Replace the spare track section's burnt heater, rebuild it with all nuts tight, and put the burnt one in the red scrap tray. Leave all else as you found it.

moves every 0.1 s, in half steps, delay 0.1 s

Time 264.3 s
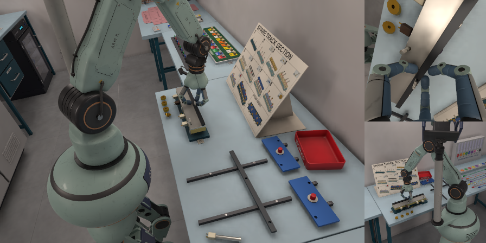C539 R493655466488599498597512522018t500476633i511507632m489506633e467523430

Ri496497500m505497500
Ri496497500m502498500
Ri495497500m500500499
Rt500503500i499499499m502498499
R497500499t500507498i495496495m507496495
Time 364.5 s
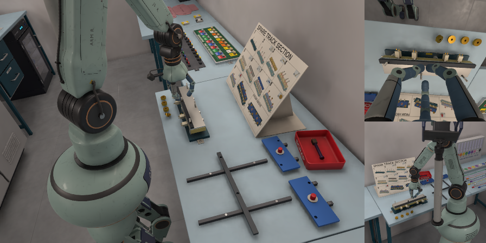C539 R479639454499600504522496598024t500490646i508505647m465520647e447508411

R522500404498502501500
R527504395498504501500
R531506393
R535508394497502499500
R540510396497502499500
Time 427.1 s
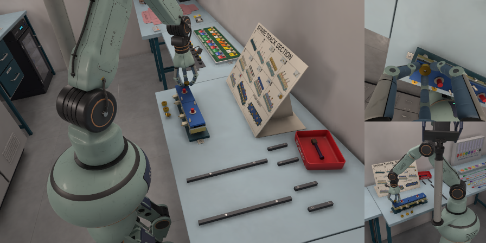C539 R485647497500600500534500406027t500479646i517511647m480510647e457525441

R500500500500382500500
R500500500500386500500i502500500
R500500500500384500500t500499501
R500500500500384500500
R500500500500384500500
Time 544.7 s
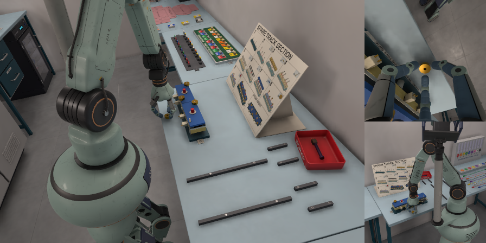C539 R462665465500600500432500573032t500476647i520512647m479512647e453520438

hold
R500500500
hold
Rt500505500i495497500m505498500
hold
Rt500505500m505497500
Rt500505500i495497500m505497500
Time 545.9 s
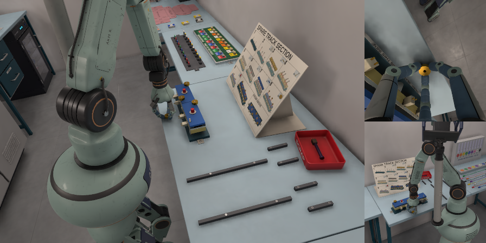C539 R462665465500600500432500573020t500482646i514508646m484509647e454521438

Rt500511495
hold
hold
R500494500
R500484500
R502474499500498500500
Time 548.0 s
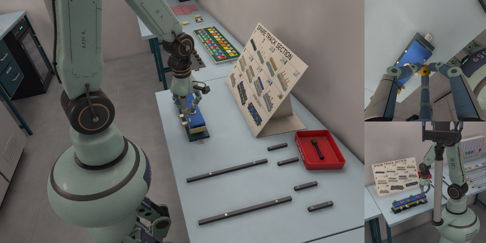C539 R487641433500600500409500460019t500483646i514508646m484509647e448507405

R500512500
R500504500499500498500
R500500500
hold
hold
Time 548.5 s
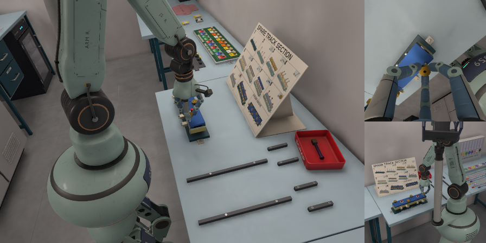C539 R488643433500600500409500459019t500483646i514508646m484509647e449508406

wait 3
R500502500
R500504500
R499506498
R499508498
R500508500
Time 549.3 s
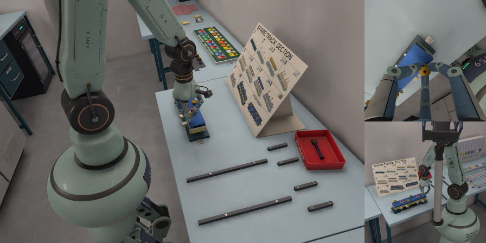C539 R487644433500600500409500459019t500483646i514508646m484509647e451508407

R500508500
R500508500
R500510500
R500510500
R500508500
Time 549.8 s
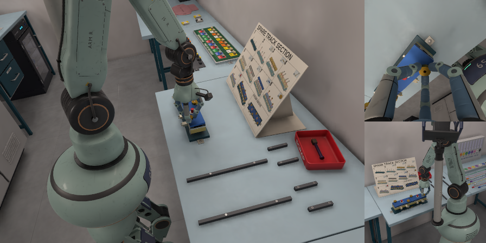C539 R488647433500600500409500459019t500483646i514508646m484509647e453509408

R500506500t499515493m522488487
hold
R500502500
R500500500
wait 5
R500500500500512500500
R500500500500532500500
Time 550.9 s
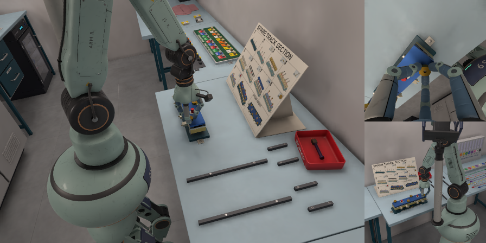C539 R488647433500600500407500462018t500483646i514508646m484510646e453509408

R500500500500566500500
R500502500500598500500t499514493i481492490m521486487
R500502500500614500500
R502500499498616501500
R502500499498616501500
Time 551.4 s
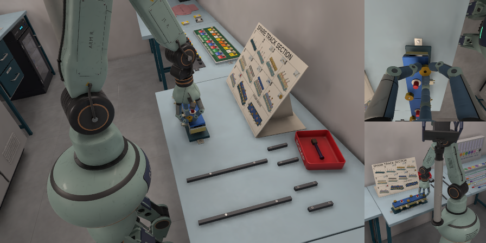C539 R487647433500600500412500547018t500484646i514508646m484510647e453509408

R503502501500616500500t499514493i480492489
R502502499500616500500
R502500499500618500500
R503502501500616500500
R504502500500616500500
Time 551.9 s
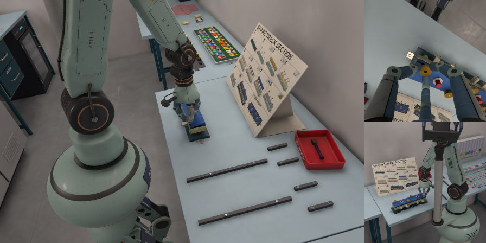C539 R487647433500600500503500600018t500484646i515509646m485511646e453509408

R504500498500614500500
R504502498500616500500t499513493i479492488m520485486
R504502498500616500500
R504500498500616500500
R504502498500618500500
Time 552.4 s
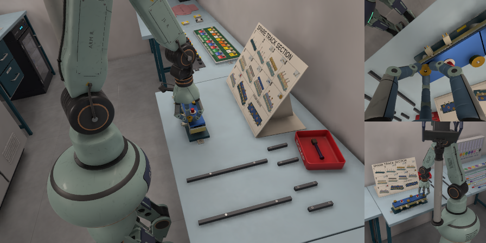C539 R487647433500600501590500543019t500483646i516507646m486510646e453509408

R503502497500618500500t499514493i478494488m519485487
R503500497500616500500
R501500497500616500500
R501502497500618500500
R500502496500616500500t499515493i479495489m518486488
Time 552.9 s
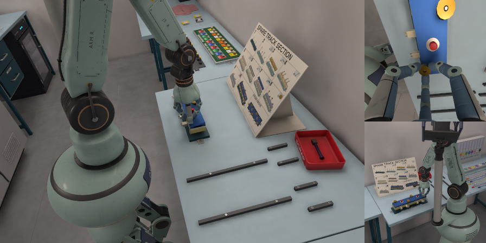C539 R488647433500600501579500439019t500482646i515507646m485509646e453509408

R501500497500616500500
R501500497498614501500
R499502498498616501500
R499502498500616500500
R499500498500618500500
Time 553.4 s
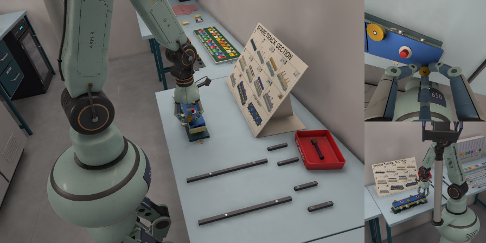C539 R488647433500600500482500402019t500482646i514508646m484508646e453509408

R499500498500610500500
R499502498500568500500
R500500500500524500500
R500500500t499515492i481494490m521488487
hold
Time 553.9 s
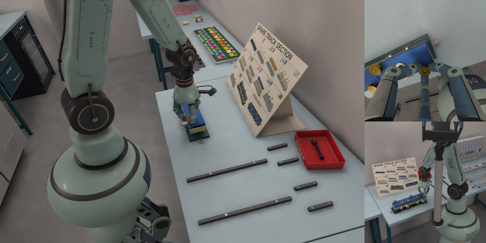C539 R488647433500600500434500425019t500483646i513509646m483508646e453509408

R500502500500496500500t499512495i486495493m516491491
R500502500500486500500t500504499i495498498m506496498
R500500500500468500500t500498500i501500500m499500500
R498500501500434500500t500497500i503501500m498501500
R498502501500400500500t500496500i503501500m498502500
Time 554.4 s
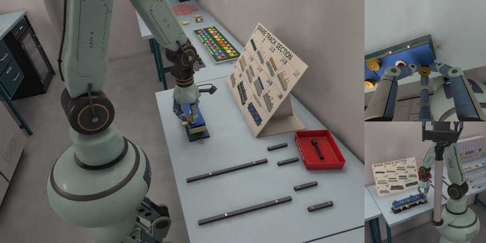C539 R488647433500600501457500410023t500480646i515510646m481509647e453509408

R500502500499388498500
R500500500499384498500t500499500m499501500
R500500500500384500500i503501500
R500500500500384500500t500499500m500501500
R500500500500382500500
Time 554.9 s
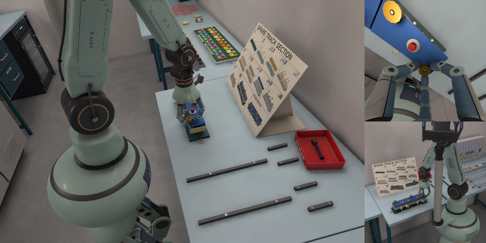C539 R488647433501600500560500420028t500478646i518511646m480511647e453509409

R500500500500384500500i502501501
R500500500500384500500
R500500500500384500500
R500500500500384500500
R500500500500384500500
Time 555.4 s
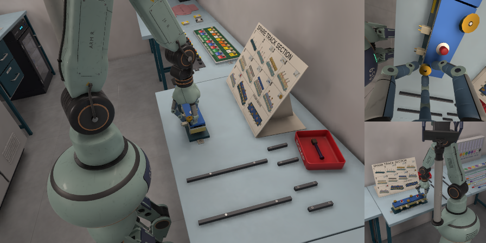C539 R487647433500600500598499518030t500477646i520512647m480511647e453509408

R500500500500384500500
R500500500500382500500
R500500500500382500500
R500500500500384500500
R500500500500384500500
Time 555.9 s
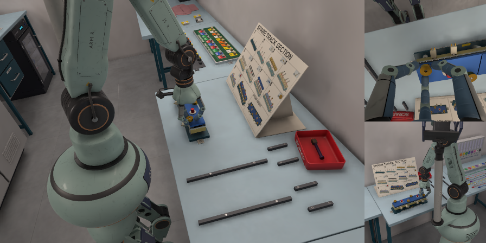C539 R487647433500600501528499596030t500477646i520512647m480511647e453509408

R500500500500386500500
R500500500500386500500
R500500500500384500500
R500500500500386500500
R500500500500386500500
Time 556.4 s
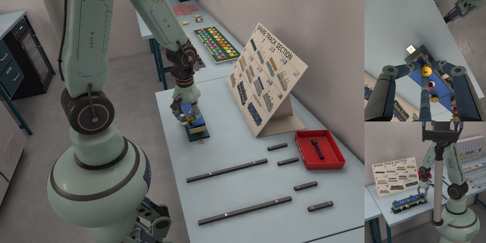C539 R487647433499600500427499568030t500477646i520512647m480511647e454509409

R500500500499384498500
R498500501499382498500
R498500501500382500500
R500500500500392500500
R500500500500434500500
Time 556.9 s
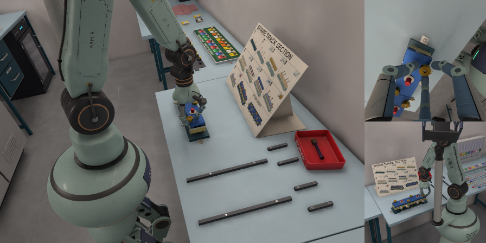C539 R487647433500600500405500468030t500477646i520512647m480511647e453509409

R500500500500478500500
hold
hold
Rt500505500i495497500m505498500
R500500500500502500500
R500500500500506500500t500505500i495497500m505497500
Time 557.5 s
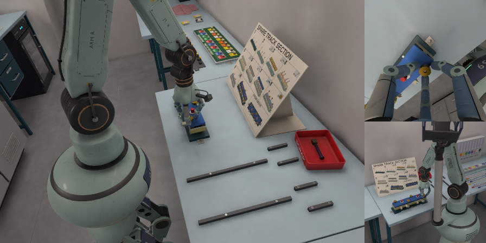C539 R487647433500600500409500459024t500480647i517510647m482510647e453509409

R500500500500512500500t500499500i495497499m500500499
R500500500500528500500t500501500i498498499m503498499
R500500500500550500500t500508497i491495495m510494495
R500500500500578500500t500513495i485492492m516490492
R500500500500600500500t500510495i486495493m513491493
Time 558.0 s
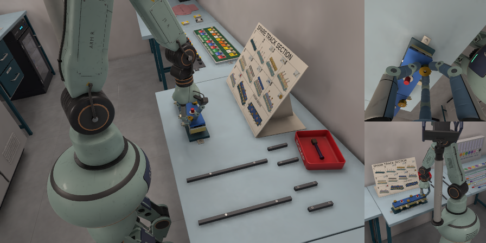C539 R487647433500600500400500498020t500482646i516507646m485510647e453509409

R500500500500610500500t500511495i484494492m514489492
R500500500500612500500t500512494i482494491m516488491
R501498502500612500500t500513493i480493489m518487489
R501498502500612500500t500515493i478492488m519486488
R503500501500614500500
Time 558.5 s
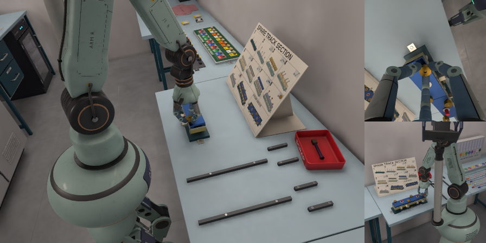C539 R487648433500600500449500586019t500483646i515507646m485510646e454509409

R502498499500612500500m519485488
R503498501500612500500i478493488
R503500501500612500500
R502498499500614500500
R502498499500612500500
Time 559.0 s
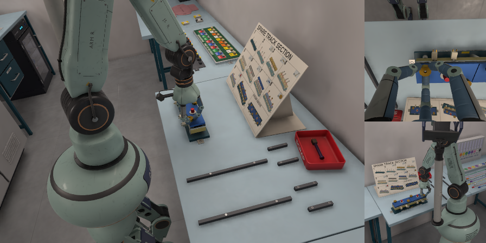C539 R487648433500600500551500586019t500483646i515507646m485510647e453509409

R502498499500614500500
R502498499500612500500i477494487
R502498499500612500500
R501498497500612500500
R501498497500612500500
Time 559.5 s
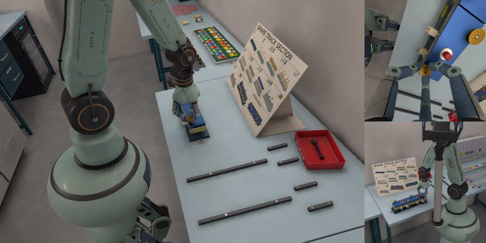C539 R487648434500600500600500496019t500483646i515507646m485510647e454509409

R501498497500614500500
R501498497500614500500t500515492i477495487m518485487
R501498497500614500500
R499498498500614500500
R498498496500614500500
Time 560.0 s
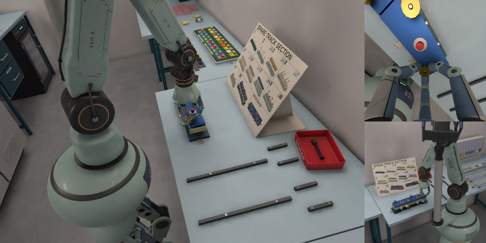C539 R488648434500600500544500410019t500483646i514508646m483509647e454509409

R498498496500614500500i479494488
R497498497500612500500
R497498499498610501500
R497498499498606501500
R497498499500566500500
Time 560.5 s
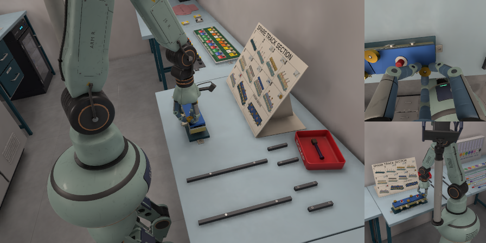C539 R488648433500600500444500417019t500483646i513509646m483509647e454509409

hold
Ri479494489m520487488
R498498501500500500500
R498498501500498500500t500511494i484494492m516490491
R498498501500486500500t500504499i494498498m505496498
R498498501500468500500t500499500i501500500m499500500
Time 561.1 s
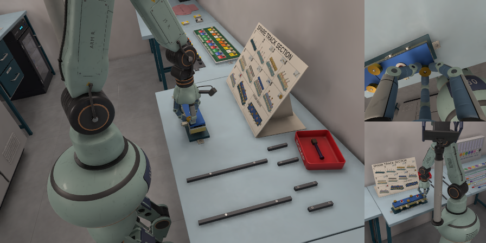C539 R488648433500600500439500421020t500482646i514509646m483509647e454509409

R498498501500432500500t500497500i502501500m497501500
R498498501500398500500t500496499i503502499m497502499
R497500499500384500500
R500500500500386500500t500499500m499501500
R500500500500386500500i501500500
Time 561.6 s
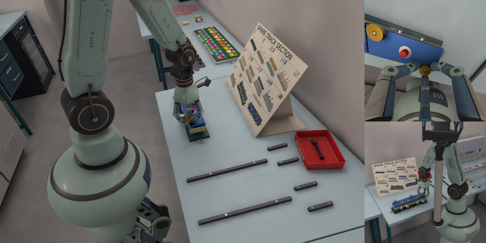C539 R487647433500600500522500403028t500478646i517511646m480511646e453509409

R500500500500384500500t500500501i502501500
R500500500500384500500t500499500
R500500500502384499500t500499500m500501500
R500500500502384499500t500499500i501500501
R500500500500384500500i501500501
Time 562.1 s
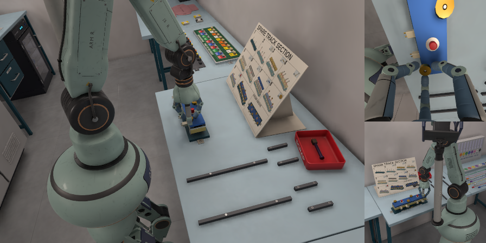C539 R487647433500600501597500476030t500477646i519512646m480512647e453509408

R500500500500386500500
R500500500500382500500
R500500500500386500500
R501500502500384500500
R500500500500386500500
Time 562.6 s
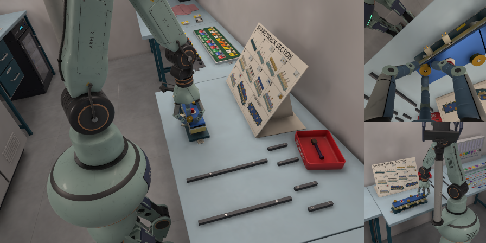C539 R487647434500600501566500575031t500477646i520512647m480512647e453509409

R500500500500382500500
R500500500500382500500
R500500500500384500500
R500500500500386500500
R500500500500386500500
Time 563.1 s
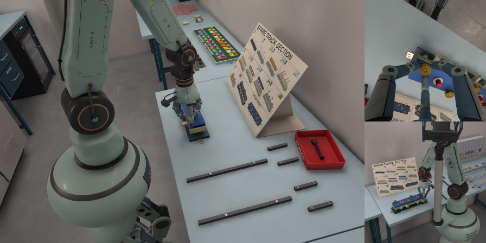C539 R487647433499600500462500593031t500477646i520512647m480512647e454509409

R498500501500386500500
R498500501502386499500
R500500500502386499500
R500500500499384498500
R500500500499382498500
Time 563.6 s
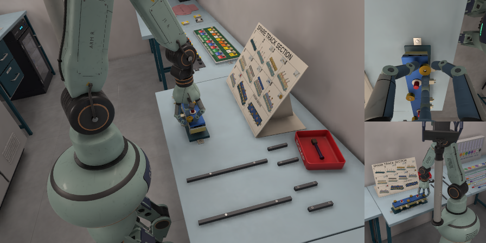C539 R487647434500600500400500509031t500477646i520512647m480512647e453509409

R500500500500392500500
R500500500500434500500
R500500500500476500500
hold
hold
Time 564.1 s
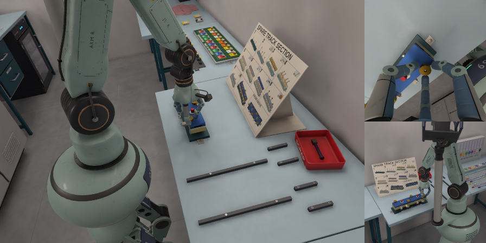C539 R487647434500600500409500458031t500477646i520512647m480512647e453509409

Rt500504500i495497500m504497500
R500500500500502500500
R500500500500506500500t500504500i495497500m504497500
R500500500500512500500t500504501m505497500
R500500500500528500500t500499500i500499499m505498500
R500500500500550500500t500505497i491495495m507496496
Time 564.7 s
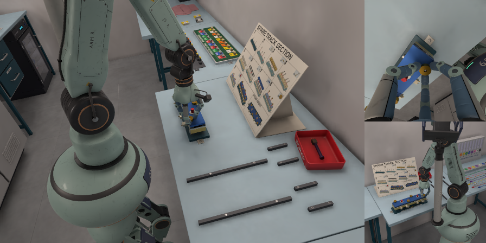C539 R487647434500600500405500469022t500481647i517509648m484509648e453509409

R500500500500578500500t500510494i484492492m513493492
R500500500500600500500t500512494i483492491m513491491
R500500500500610500500t500512494i483492491m513491492
R500500500500612500500t500513494i481491490m515491491
R500498500500614500500t500515493i480489489m517490490
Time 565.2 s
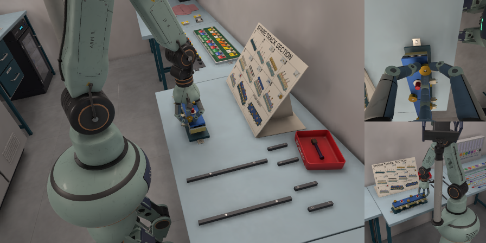C539 R487648434500600500418500557019t500482646i515509646m485508646e454509409

R500498500500614500500i479489488m518490489
R500500500500614500500i480489488
R500498500501612502500
R498498501501614502500
R498500501500612500500
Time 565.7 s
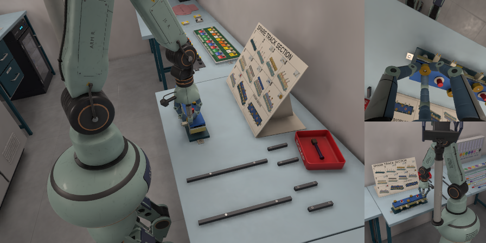C539 R487648434500600501511499599019t500482646i515508646m485507646e454509409

R498498501500614500500
R498498501500612500500
R498500501500614500500
R498500501500614500500t500516493i481488489m520491489
R498498501500612500500
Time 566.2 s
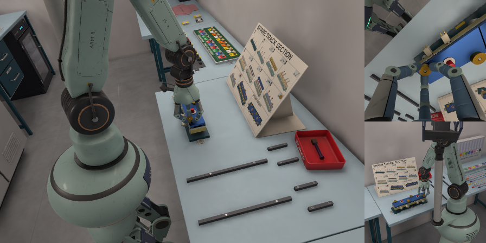C539 R487648433500600501593500538019t500482646i514509646m484507646e454509409

R498498501500614500500
R501500502500614500500
R501500502500614500500
R501500502500614500500
R501500502500614500500
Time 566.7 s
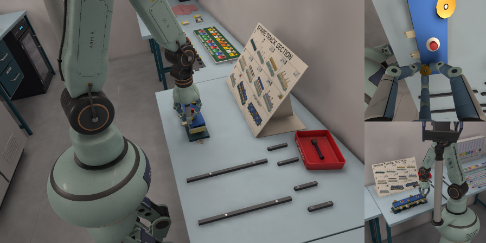C539 R487648433500600500577500436019t500483646i515509647m485508646e454509409

R501500502500612500500
R500500500500614500500
R500500500500614500500i480487487m520490488
R500500500500612500500
R500500500500614500500
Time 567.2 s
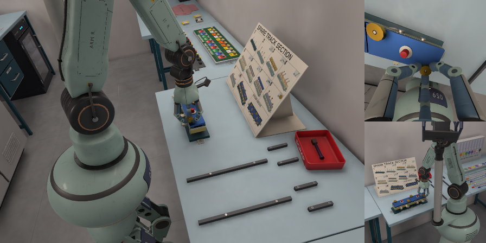C539 R487648434500600500480500402019t500483646i515509647m485508646e454509409

R500500500500604500500
R500500500500564500500
R500500500500522500500
Rt500512494i483489490m516492491
Rt500510495i486491492m513493493
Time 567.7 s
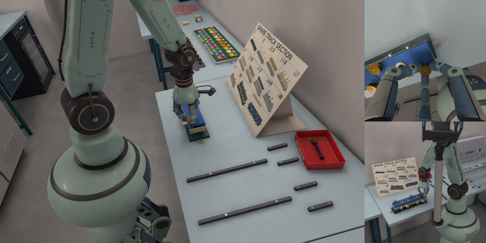C539 R487648434500600500435500424019t500482646i515509647m485508646e454509409

R500500500500498500500t500508497i489493495m510495495
R500500500500486500500t500503499i496498499m504498499
R500500500500468500500t500499500i501500500m499501500
R500500500500434500500t500497500i503501500m498502500
R500500500500402500500t500496499i504501499m497502499
R500500500500388500500
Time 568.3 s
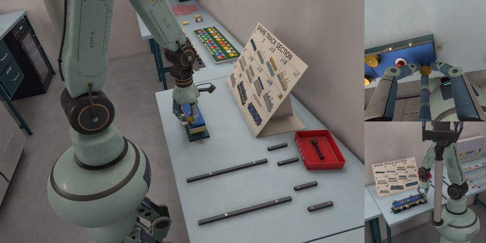C539 R487648434500600500468500405024t500480646i518511647m482509647e453509409

R500500500500386500500t500499500
R500500500500384500500t500499500i501501500m499501500
R500500500500382500500t500499501
R500500500500384500500
R500500500500382500500
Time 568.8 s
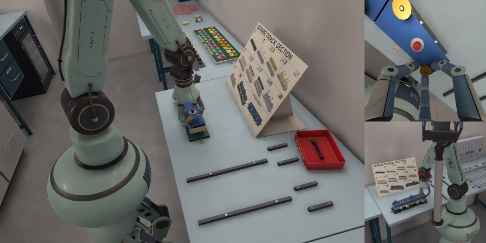C539 R487648434501600500569500428029t500477646i520511646m481511646e453509409

R500500500500382500500m499501500
R500500500500384500500m499501501
R500500500500384500500
R500500500500386500500
R500500500500384500500
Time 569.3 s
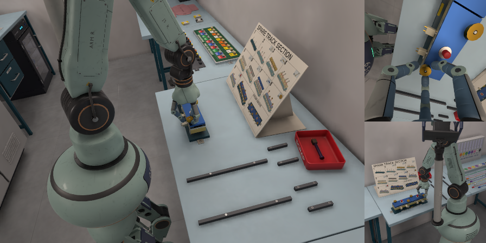C539 R487648434500600501595499531031t500477647i520511646m480512647e453509409

R502500499500384500500
R502500499500384500500
R500500500500384500500
R500500500500384500500
R500500500500386500500
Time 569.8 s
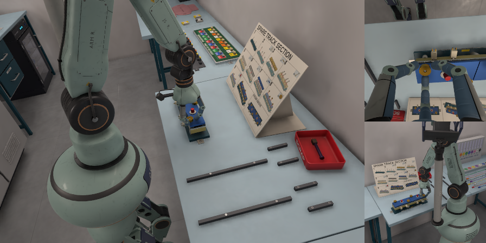C539 R487648434500600501515499599031t500477647i520512646m480512647e454509409

R500500500500384500500
R500500500500384500500
R500500500499382498500
R498500501499384498500
R498500501500384500500
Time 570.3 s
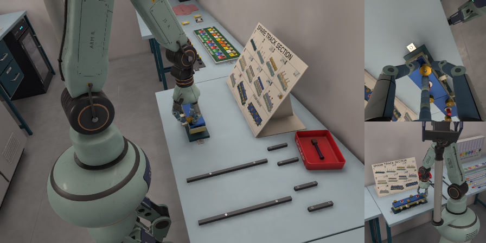C539 R487648434500600500419500558031t500477647i520512646m480512647e454509409

R500500500500384500500
R502500499500384500500
R500500500500392500500
R500500500500434500500
hold
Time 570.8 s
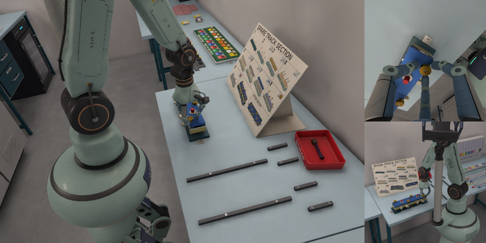C539 R487648434500600500408500460031t500477647i520512646m480512647e454509409

hold
hold
Rt500505500i496498500m505497500
R500500500500502500500
R500500500500506500500t500505500i496498500m505497500
R500500500500512500500t500505500i498499500m505497500
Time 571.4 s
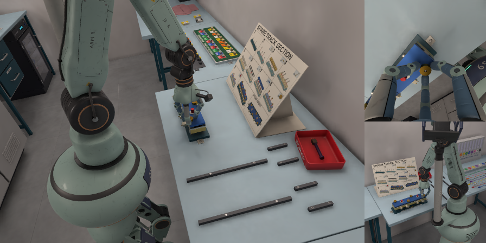C539 R487648434500600500409500458023t500481647i517510647m483510647e454509409

R500500500500528500500t500503499i497498499m504497498
R500500500500548500500t500509495i489493494m512493493
R500502500500578500500t500514492i482490489m518488488
R500502500500602500500t500511494i485492492m514490491
R499500498500610500500t500512494i485492492m514490491
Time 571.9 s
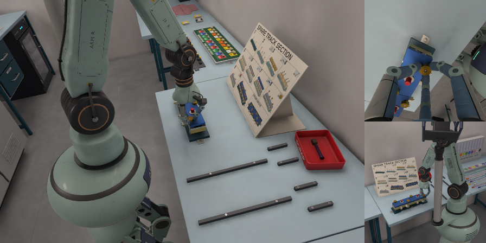C539 R487648434500600500400500505019t500483646i516509646m486509646e454510409

R499498498500614500500t500513494i483491491m516489490
R500500500500614500500t500515493i482490490m518488489
R500500500500614500500t500516492i481490489m519487488
R500498500500614500500
R498500501501614502500
